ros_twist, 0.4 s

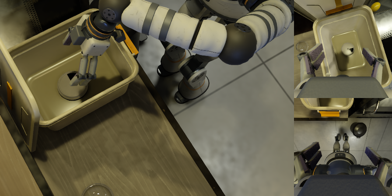R 280 -24 1154, 0 0 -100, 0 -100 0, 120. L 556 70 1025, 50 -7 -86, -24 -97 -7, 107. Camera 670 484 1994, -22 -23 -95, -85 52 7

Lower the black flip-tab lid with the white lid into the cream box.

right_twist: {linear: {x: 0.000, y: 0.000, z: 0.000}, angular: {x: 0.00, y: 0.00, z: 0.00}}
right_gripper: {position: 0.120}
left_twist: {linear: {x: -0.025, y: 0.008, z: 0.052}, angular: {x: 0.00, y: 0.00, z: 0.00}}
left_gripper: {position: 0.120}
